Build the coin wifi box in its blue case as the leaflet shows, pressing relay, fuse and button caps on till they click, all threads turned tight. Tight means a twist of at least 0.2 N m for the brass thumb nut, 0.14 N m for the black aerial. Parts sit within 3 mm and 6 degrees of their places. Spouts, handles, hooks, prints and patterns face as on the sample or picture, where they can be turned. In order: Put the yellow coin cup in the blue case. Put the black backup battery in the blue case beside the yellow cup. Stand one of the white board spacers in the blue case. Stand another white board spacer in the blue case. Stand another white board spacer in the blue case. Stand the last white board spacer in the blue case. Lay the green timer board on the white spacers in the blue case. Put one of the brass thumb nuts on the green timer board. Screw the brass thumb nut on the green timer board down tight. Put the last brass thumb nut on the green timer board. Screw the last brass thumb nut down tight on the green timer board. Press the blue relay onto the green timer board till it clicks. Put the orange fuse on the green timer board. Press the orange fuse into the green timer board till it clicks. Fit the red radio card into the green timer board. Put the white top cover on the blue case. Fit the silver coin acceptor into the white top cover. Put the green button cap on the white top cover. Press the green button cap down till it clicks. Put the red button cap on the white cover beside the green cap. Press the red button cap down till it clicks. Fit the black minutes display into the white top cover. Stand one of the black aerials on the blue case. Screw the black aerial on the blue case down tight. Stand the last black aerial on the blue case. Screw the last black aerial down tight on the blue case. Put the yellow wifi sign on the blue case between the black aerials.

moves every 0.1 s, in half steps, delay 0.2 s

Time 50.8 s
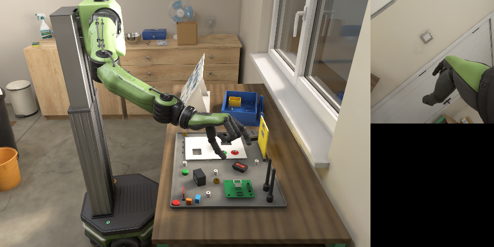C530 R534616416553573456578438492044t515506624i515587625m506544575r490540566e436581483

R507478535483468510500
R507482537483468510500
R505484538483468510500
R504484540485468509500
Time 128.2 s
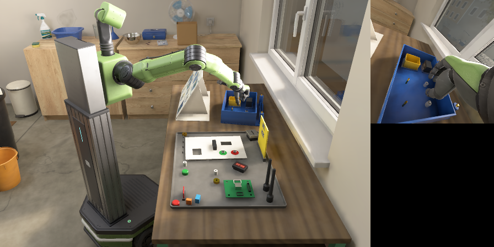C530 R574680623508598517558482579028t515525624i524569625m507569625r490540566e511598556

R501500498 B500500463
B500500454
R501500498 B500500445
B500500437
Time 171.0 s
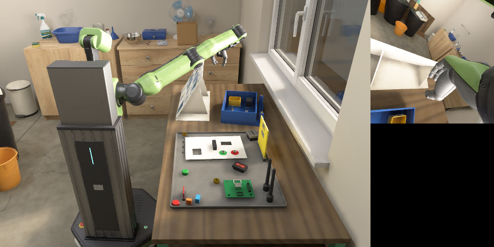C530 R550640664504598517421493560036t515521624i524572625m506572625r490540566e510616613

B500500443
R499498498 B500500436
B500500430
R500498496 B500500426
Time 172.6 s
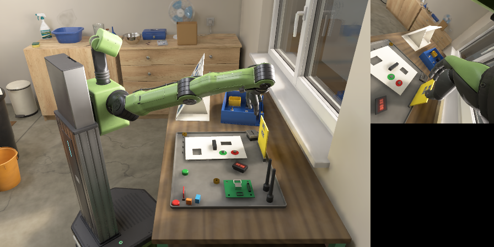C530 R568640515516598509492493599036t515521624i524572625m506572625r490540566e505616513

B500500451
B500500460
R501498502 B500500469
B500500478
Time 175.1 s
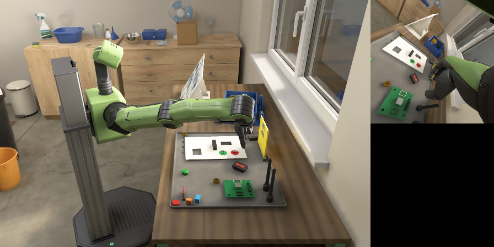C530 R552652477517598504515493599036t515521624i524572625m506572625r490540566e489628488

R488582481490488518500
R495596495490484520500
R503602505494484517500
R507602507500488510500
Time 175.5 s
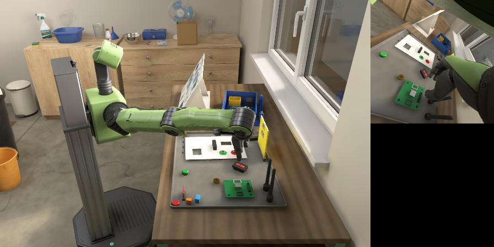C530 R548664471508600499510500599036t515521624i524572625m506572625r490540566e491635487

R507592506503494507500
R505578505502496502500
R505560505
R505542503
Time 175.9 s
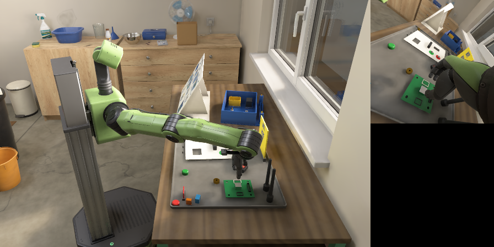C530 R549684472500600499503501600036t515521624i524572625m506572625r490540566e493642486

R502522500
R500508500
R500500502
hold
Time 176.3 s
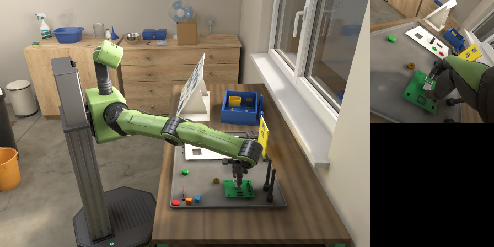C530 R550692473500600499502501600036t515521624i524572625m506572625r490540566e492644485

hold
hold
hold
hold
R498500500
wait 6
R500516500
R502532500
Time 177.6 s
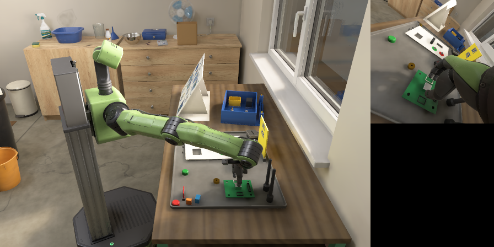C530 R550692473501600499502500600036t515521624i524572625m506572625r490540566e492644485

R500536500
R500528500t500504500i500496500m500496500
R500516500t500505500i500495500m500495500
Ri500495500m500495500
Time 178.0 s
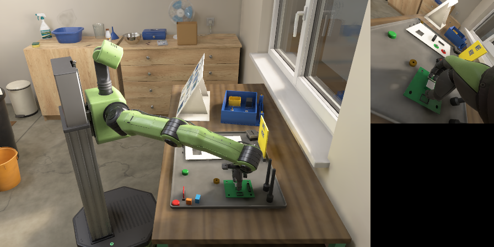C530 R550698473500600499502501600035t515521624i524572625m506572625r490540566e492645484

Rt500504500i500495500m500495500
Rt500504500i500495500m500495500
Ri500495500m500495500
Rt500499500m500498500
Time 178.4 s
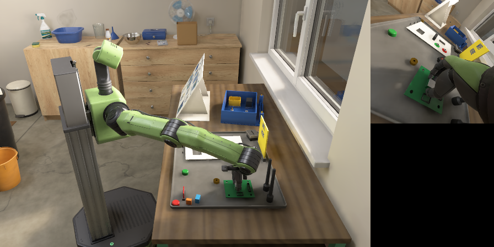C530 R550699473501600499502501600023t515527624i524566625m506566625r490540566e492646483

Rt500507498i499497499m500498499r500500499
Rt501515496i498495498m500495497r500500497
R500498500t502521493i498492497m499492496
R500490500t502519494r500500497e498490500
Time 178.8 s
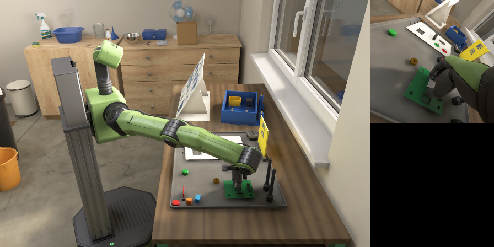C530 R550699473501600499502501600021t515527624i524563625m506564625r490540565e492646483

R500478500i499490497m499491497r500500497e498478500
R500470502e498470500
R500476502r500500497e498476500
Rr500501497
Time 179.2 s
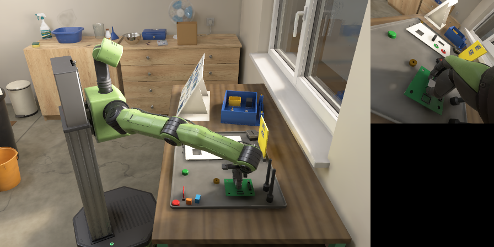C530 R550697473501600499502501600019t515530624i523563625m506563625r490540561e492644483

hold
hold
Rr500501498
hold
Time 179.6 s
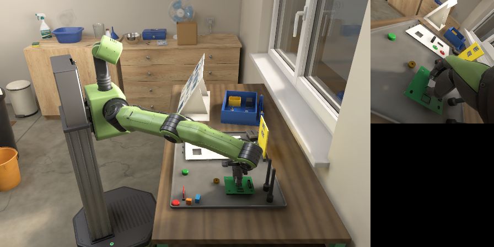C530 R550695473501600499502501600019t515529624i524563625m506563625r490541558e492640483

R502490500500500498500
R506474501501502496500m500491496r500501499
R510456502499504496500
R515438505499508496500
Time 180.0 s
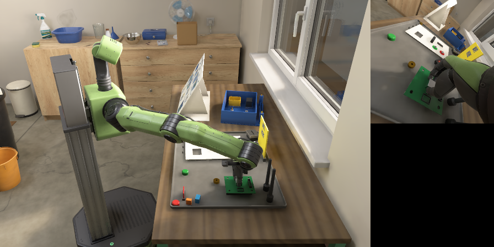C530 R550693473502600500502500600019t515529624i524563625m506563625r490542556e491640483

R518426510499510494500
R523416517499514494500
R526412524499518494500
R530414535499522496500
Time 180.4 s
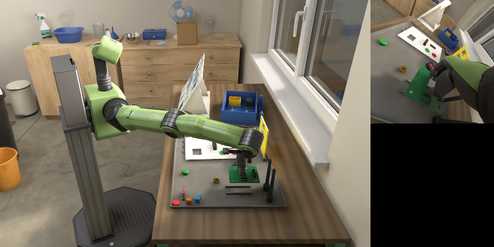C530 R554680474506600499508501600019t515529624i524563625m506563625r490543556e492636485

R533420546498524498500
R540432555498526498500
R540448561500528500500
R539466559502526500500
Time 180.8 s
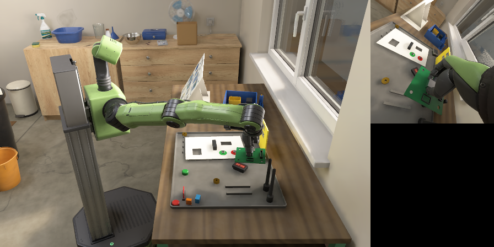C530 R560663482508600497524501597019t515529624i524563625m506563625r490543556e492628490

R534480554502522500500
R526492542502516500500
R516496530502512500500
R507498514
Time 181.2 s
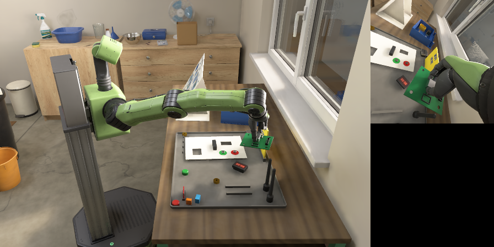C530 R568656494506600496541501591019t515529624i524563625m506563625r490543556e493622495

hold
R500500500
hold
B500500502
Rt501518495 B500500510
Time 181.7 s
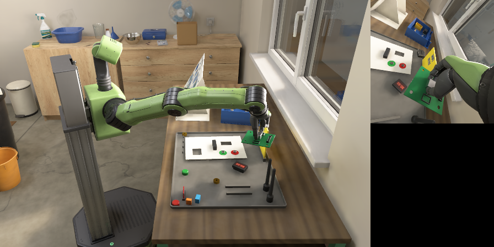C530 R570656496506600497544500590019t515529624i524563625m506563625r490543556e493620497

B500500524
R501500504 B500500540
R501500506 B500500553
R500498506 B500500563
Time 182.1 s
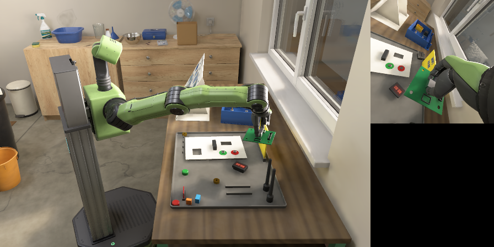C530 R573656504506600497540500592019t515529624i524563625m506563625r490543556e495620499

B500500570
B500500575
B500500577
R499500502 B500500575
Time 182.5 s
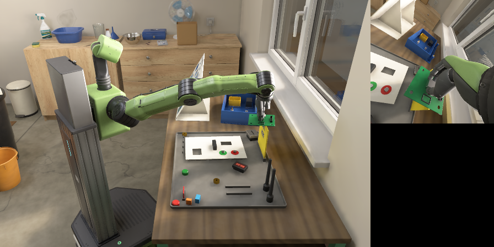C530 R582656539507600498522500597019t515529624i524563625m506563625r490543556e505620518

B500500570
B500500563
R498498499 B500500552
B500500540
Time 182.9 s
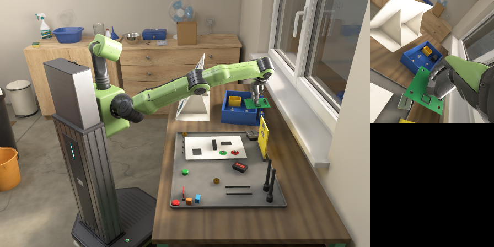C530 R584657580507600499501500600019t515529624i524563625m506563625r490543556e514620543

R500498497 B500500526
R500498494 B500500512
R500498494
hold
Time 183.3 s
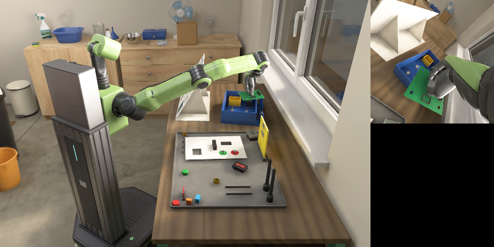C530 R582656600507600500490501600019t515529624i524563625m506563625r490543556e516620558

hold
hold
R499502521500506500500
R497508544500514503500
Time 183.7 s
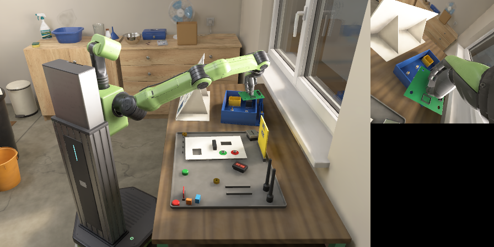C530 R582656599507600500490500600019t515529624i524563625m506563625r490543556e516620559

R494518565500520506500
R491532577500522506500
R488550580502522504500
R487568575502522504500
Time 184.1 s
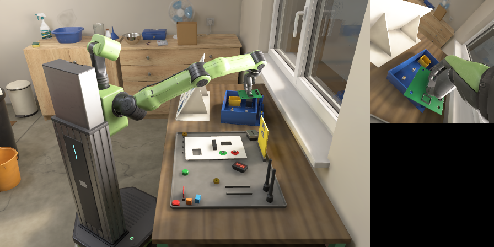C530 R581659609504600500501500600019t515529624i524563625m506563625r490543556e515618561

R484582564502520504500
R480588550502518504500
R481586532501512501500
R484578517500508500500
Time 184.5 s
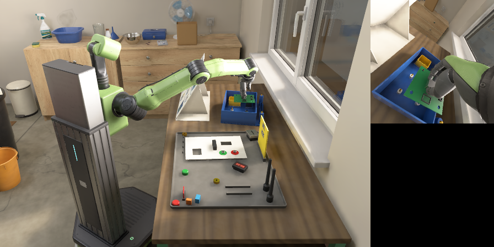C530 R578674624501600500516500599019t515529624i524563625m506563625r490543556e514617564

R486560506
R490544502500502500500
R494524500
hold
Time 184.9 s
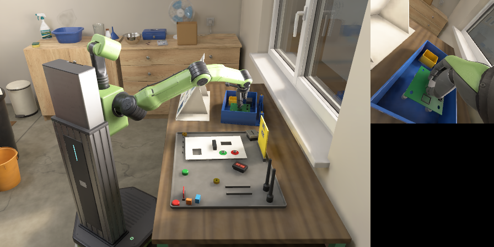C530 R574689627500600500521500598019t515529624i524563625m506563625r490543556e515619564

hold
hold
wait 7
R497504500500502500500
R496508502
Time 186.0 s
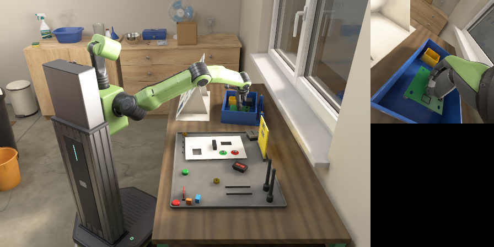C530 R574691627500600499521500598019t515529624i524563625m506563625r490543556e515619564

R497510500499502501500
R499510501
R499510501
R499508501
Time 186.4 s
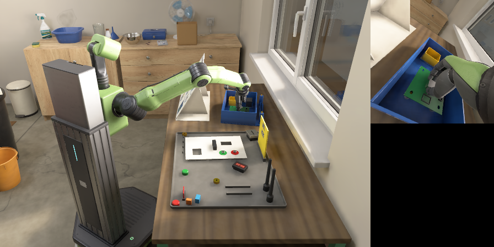C530 R573693627499600499523501597019t515529624i524563625m506563625r490543556e516620564

R500504500501500499500
hold
hold
hold
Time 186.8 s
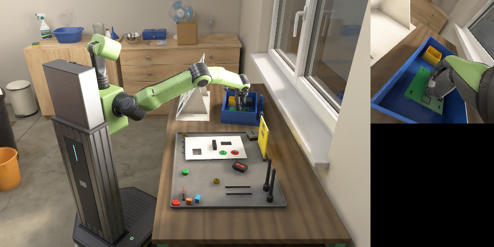C530 R573694627500600499523501597019t515529624i524563625m506563625r490543556e516620564

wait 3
R500502500
R500508500500500497500
R499510501
R497510500
R500506500
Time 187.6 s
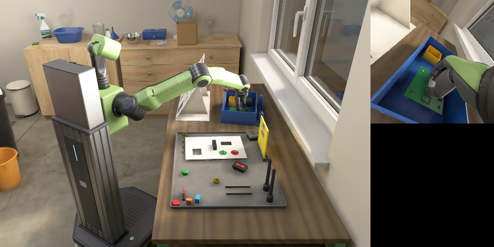C530 R573695627501600499523500597019t515529624i524563625m506563625r490543556e516620564

R500504500
R500502500
hold
hold
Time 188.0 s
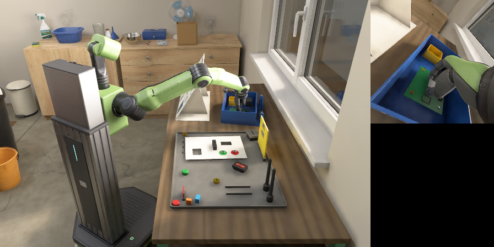C530 R573697627501600499523500597019t515529624i524563625m506563625r490543556e516621564

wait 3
R500502500
hold
hold
Rt500510498i500495499m500496499
Rt501500500i500499500m500499500
Rt500499500i500502500m500501500
Rt500498500i500503500m500503500
Rt500497500i500504500m500504500
Rt500494500i500507500m500507500r500499502
Rm500506500r500499505
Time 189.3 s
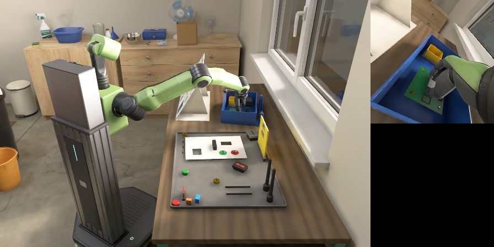C530 R573697627501600499523501597024t515527624i524565625m506566625r490543556e516621564

Ri500506500m500505500r500499505
Rt500496500i500506500m500503500r500499506
Rt500495500m500502500r500499505
Ri500506501r500499504
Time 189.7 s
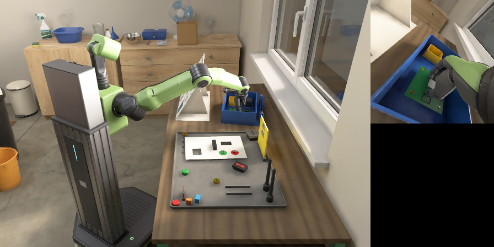C530 R573697627502600499523500597031t515524624i523569625m506572625r490542561e516621564

Rt500494501m500502501
Ri501506501
Rt501494501m500500501r500500501
Rt500498501i501505501m500499500
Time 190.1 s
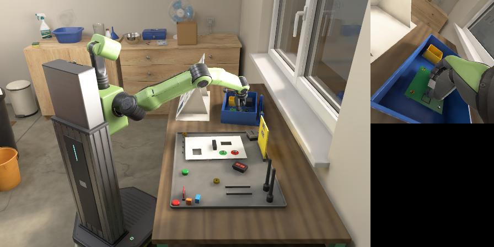C530 R573697627502600499523500597034t515523624i523571625m506573625r490540565e516621564

Rt500502500
Ri500503501
Ri500502501
hold
Rt500501500i500501500
hold
Ri500501500
hold
Ri501500500
hold
Ri500499500
hold
R499498501
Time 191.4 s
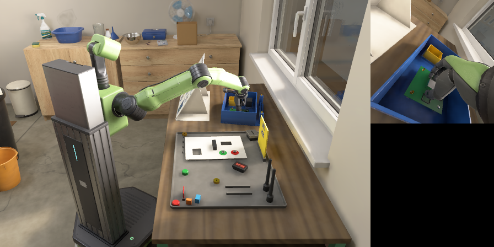C530 R573696627502600500523500597037t515521625i524574626m506572625r490541566e516621564

R501480501501498501500i500499500
R500456500500494503500
R496436499500492506500
R486432492500488508500t500499500i500501500m500501500
R471440481499480513500
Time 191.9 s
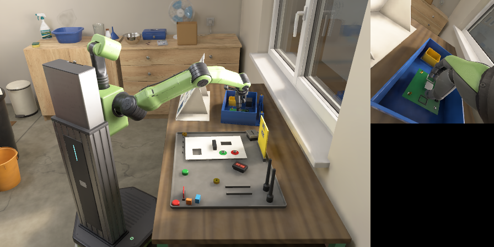C530 R573691627500600500520500598036t515521625i524573626m506572625r490541566e516619563

R461458471499474516500
R459478470499476516500
R464494474499480513500
R472502480499484510500
